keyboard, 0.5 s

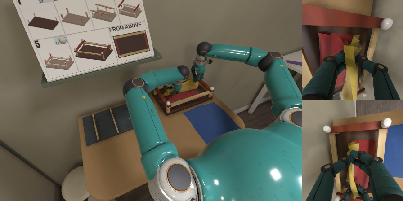R 265 574 792, 4 96 27, 40 23 -89, 0, tips 0 -4 143, 12 2 144, -12 4 145. L 114 632 746, -12 88 46, -37 -47 80, 0, tips 0 10 143, 12 -2 145, -12 -2 145. Base. Camera 719, -2 69 72, 100 3 0

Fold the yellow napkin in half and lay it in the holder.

R> f9 w3 k1 l1 L> a1 f6 w1 k1
